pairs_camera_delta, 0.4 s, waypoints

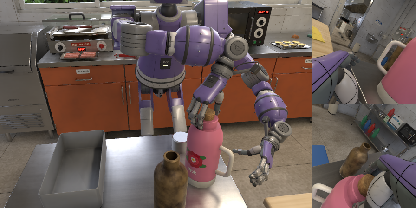R 157 49 692, 1 87 49, -77 32 -55, 56, tips 16 11 124, 21 83 125, 4 82 125, -13 77 121. L 300 213 802, -91 39 12, -3 -38 93, 96, tips 15 31 112, 21 -123 112, 4 -124 113, -13 -125 110. Base. Camera 633, 0 -86 -50

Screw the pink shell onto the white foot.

R: position x=+0 y=-4 z=-2 rotation rx=+0.0 ry=-0.1 rz=+0.0 grip=+3 thumb thumb_x=+0 thumb_y=-1 thumb_z=+0 index index_x=+0 index_y=+1 index_z=+0 middle middle_x=+0 middle_y=+1 middle_z=+0 ring ring_x=+0 ring_y=+2 ring_z=+0 | L: position x=+0 y=+0 z=+0 thumb thumb_x=+0 thumb_y=+0 thumb_z=+0 index index_x=+0 index_y=+0 index_z=+1 middle middle_x=+0 middle_y=+0 middle_z=+0 | base forward=+0 left=+0 turn_left=+0.0
